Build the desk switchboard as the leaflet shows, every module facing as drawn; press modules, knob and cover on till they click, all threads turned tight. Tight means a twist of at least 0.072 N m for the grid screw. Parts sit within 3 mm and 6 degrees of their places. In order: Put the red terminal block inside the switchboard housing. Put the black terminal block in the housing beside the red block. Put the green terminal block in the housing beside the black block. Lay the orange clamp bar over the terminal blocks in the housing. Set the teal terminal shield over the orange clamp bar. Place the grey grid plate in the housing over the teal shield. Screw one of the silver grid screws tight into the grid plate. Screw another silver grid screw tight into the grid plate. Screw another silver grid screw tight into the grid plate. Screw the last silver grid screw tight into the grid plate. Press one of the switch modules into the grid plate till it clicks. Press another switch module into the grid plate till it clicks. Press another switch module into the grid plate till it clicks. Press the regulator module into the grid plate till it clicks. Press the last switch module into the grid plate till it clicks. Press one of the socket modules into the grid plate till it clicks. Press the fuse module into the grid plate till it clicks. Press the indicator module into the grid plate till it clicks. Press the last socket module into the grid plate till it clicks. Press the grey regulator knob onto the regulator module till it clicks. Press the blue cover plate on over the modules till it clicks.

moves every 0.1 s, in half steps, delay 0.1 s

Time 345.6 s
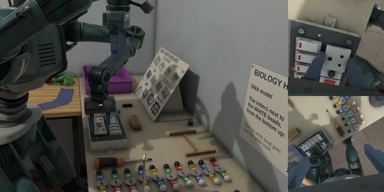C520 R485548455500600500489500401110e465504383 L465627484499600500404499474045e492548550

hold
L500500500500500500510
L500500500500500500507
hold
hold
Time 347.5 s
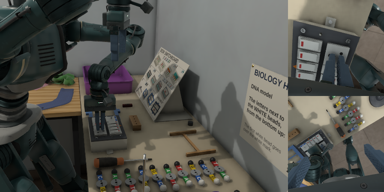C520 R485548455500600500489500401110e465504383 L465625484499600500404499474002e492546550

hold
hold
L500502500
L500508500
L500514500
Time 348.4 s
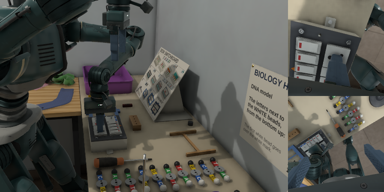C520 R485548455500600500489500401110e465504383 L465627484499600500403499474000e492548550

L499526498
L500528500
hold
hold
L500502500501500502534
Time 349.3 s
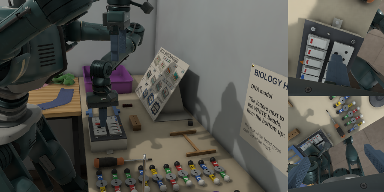C520 R485548455500600500489500401110e465504383 L470620485502600499407502464001e492545553

L603476541494426479500
L613486544495422476500
L613488544495420476500
L611486547495420474500
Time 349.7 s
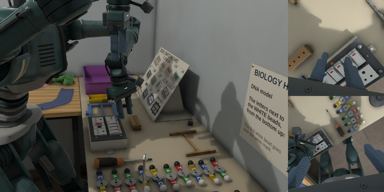C520 R485548455500600500489500401110e465505383 L492614495518598502441512420034e487540565

L611486547495420474500e492496515
L610488547495420476500e499494502
L610488547495422476500
L610486549495422476500
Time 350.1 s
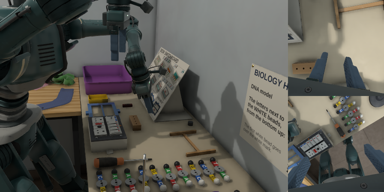C520 R485547455500600500489500401110e465504383 L517611506531594514502514401034e485539569

L608488548495420476500
L604490549495420474500
L597498549495424476500
L582518545497444482500
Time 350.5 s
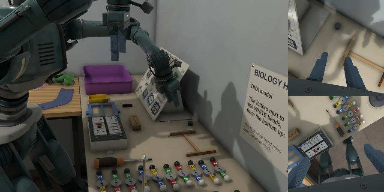C520 R485548455500600500489500401110e465504383 L540609518533589531560505420034e487541566

L566538539499466488500
L549558534500486494500e504524484
L536568531499498498500
L526562526
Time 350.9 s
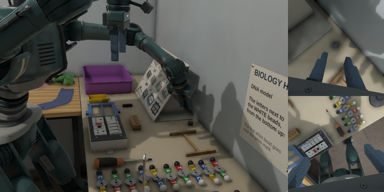C520 R485548455500600500489500401110e465504383 L553619528532587539577500437034e489546561

L520550517
L510528507
hold
L500500500
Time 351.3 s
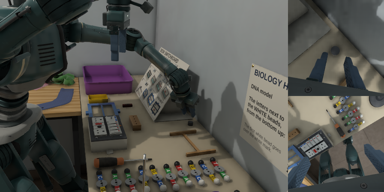C520 R485548455500600500489500401110e465504383 L556627531532587538577500436034e489551559

hold
L501502502
L507514510
L514528521
L516542518
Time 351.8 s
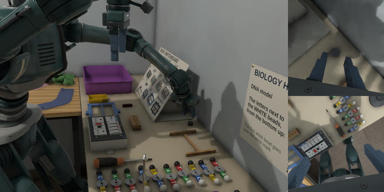C520 R485548455500600500489500401110e465504383 L557630533532587538577500436034e489552559

L512546513
L506542507
L502532501
L500520500
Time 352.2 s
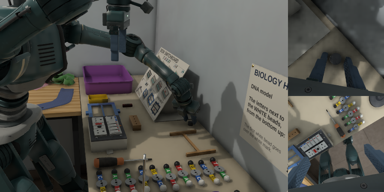C520 R485548455500600500489500401110e465504383 L559639536532587538577500436034e489557556

hold
hold
hold
L500500500500500500477
hold
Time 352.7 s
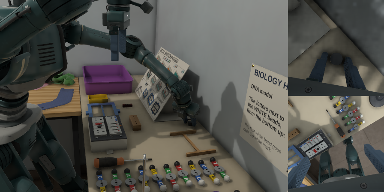C520 R485548455500600500489500401110e465504383 L559640536532587538577500436034e488559556

hold
hold
hold
hold
L497486497
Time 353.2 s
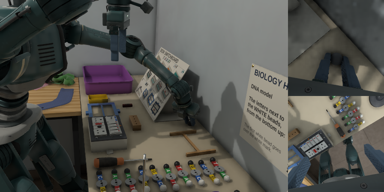C520 R485548455500600500489500401110e465504383 L559640536532587538577500436023e488559556

L493464492
L485440485
L476424476
L463416467e500450521
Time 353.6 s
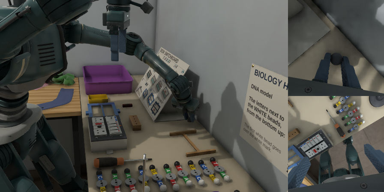C520 R485548455500600500489500401110e465504383 L558633534532587538577500436023e488555558

L449414461e501448516
L448430465502520501500
L462460476502554501500
L470486482500578500500
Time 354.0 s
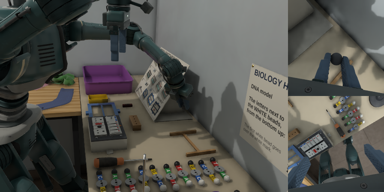C520 R485548455500600500489500401110e465504383 L548615526535586536572500431023e488544564

L470494482498584501500
L467494480500584500500
L463496480500586500500e458488562
L457500481500586500500e455488559
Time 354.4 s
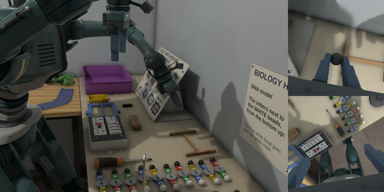C520 R485548455500600500489500401110e465504383 L542613521550586510519500402023e479541578

Re500500500 L455500482498584499500e452488551
L453500482498584501500
L454500484500584500500
L454500486500580500500
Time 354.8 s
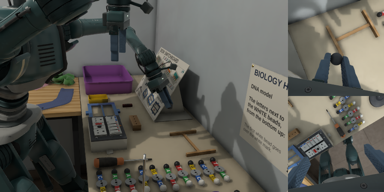C520 R485548455500600500489500401110e465504383 L532612517546586477456500410023e469539589

L455498488499578498500
L455498488499576498500
L453500489502576499500
L451500489502578499500
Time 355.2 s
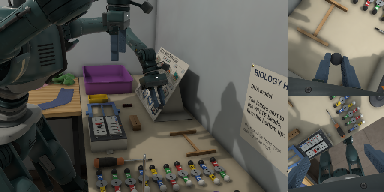C520 R485548455500600500489500401110e465504383 L522612514526586455413500450023e464538594

L450500492499582498500e509508495
L446500493500586500500e516506489
L446498495500586500500e524506481
L447498497500586500500e525506478
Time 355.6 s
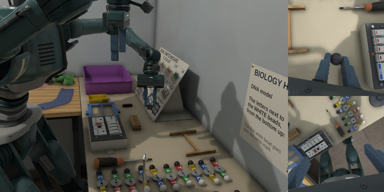C520 R485548455500600500489500401110e465504383 L511612512496586449400501509023e466540592

L448500499499586498500e530504473
L450500500499586498500e536502465
L453500503500586500500
L451500504502586499500
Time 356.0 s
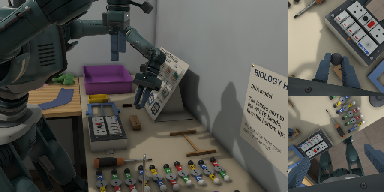C520 R485548455500600500489500401110e465504383 L499612511466586461427502568023e472541587

L454500505501586498500
L456500505499586498500e533494457
L456500506500584500500e531492456
L458498506502584499500e530494458
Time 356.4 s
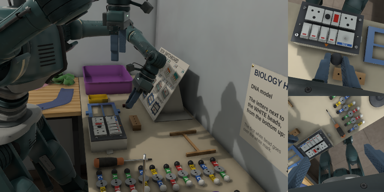C520 R485548455500600500489500401110e465504383 L489612512451586490484502599023e479541578

L462498505502584499500e527494457
L464500504500584500500e526492453
L466502506500584500500e523492456
L470504505500584500500e522496452
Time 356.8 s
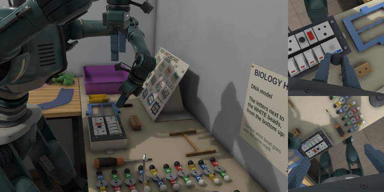C520 R485548455500600500489500401110e465504383 L480611512455587522547502588023e485539568

L475510501500576500500e519500457
L481518499499566498500e516504460
L485532500500540500500
L487542499
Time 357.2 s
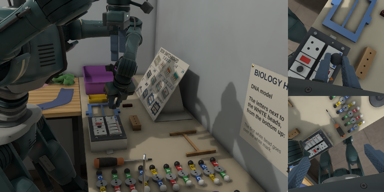C520 R485548455500600500489500401110e465505383 L474614512476587543588501547023e490539559

L491532498500500500500
hold
hold
hold
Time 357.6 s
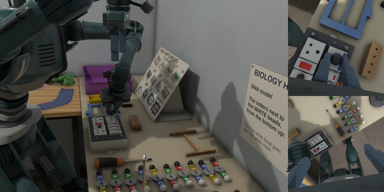C520 R485548455500600500489500401110e465505383 L472620512478587545591501542023e491543557

L501508502499500498500
L501514502497500497500
L501512502
L500504500499500498500
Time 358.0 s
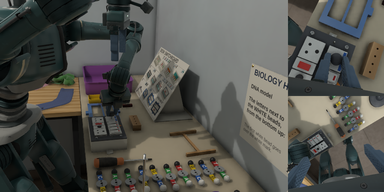C520 R485548455500600500489500401110e465505383 L472622513479588544591500542023e490544557

hold
hold
hold
L500502500
L500508500502500501500
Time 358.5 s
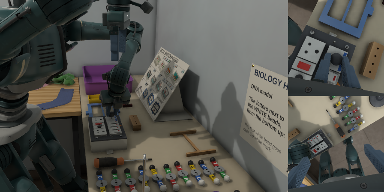C520 R485548455500600500489500401110e465505383 L472622512480588544591500542023e490544557

L500512500
L500510500
L500508500
L500506500
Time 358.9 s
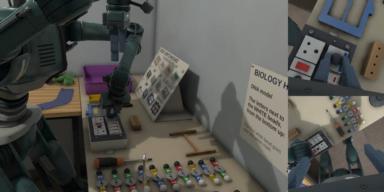C520 R485548455500600500489500401110e465505383 L472624513480587545591500542023e491545556

hold
hold
hold
L500504500
L500510500
